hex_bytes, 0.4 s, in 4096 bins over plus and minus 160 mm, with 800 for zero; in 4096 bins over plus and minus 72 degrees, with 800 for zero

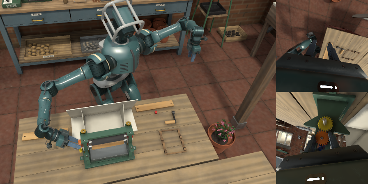R -271 1213 733, 85 53 -4, -21 41 88, 41. L 415 1057 1339, 0 100 0, 25 0 -97, 38. Base. Camera 1372, 4 73 69, 100 -5 0

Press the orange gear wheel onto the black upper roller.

8017D180E800800800B6A800800800800800800A79800800800
